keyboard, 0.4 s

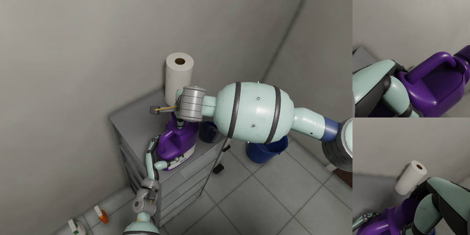R 49 565 416, 0 100 2, 5 -2 100, 51, tips 15 11 124, 24 78 125, 6 76 126, -10 43 56. L 29 734 401, 77 -10 63, 64 14 -76, 83, tips 18 3 125, 21 -96 125, 4 -94 126, -13 -92 122. Camera 838, 5 81 59, 100 -6 0

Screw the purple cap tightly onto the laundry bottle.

R> s1 z4 thumb 0 -2 0 index 0 2 0 middle 0 3 -1 L> x15 thumb -1 0 0 ring 1 0 -1
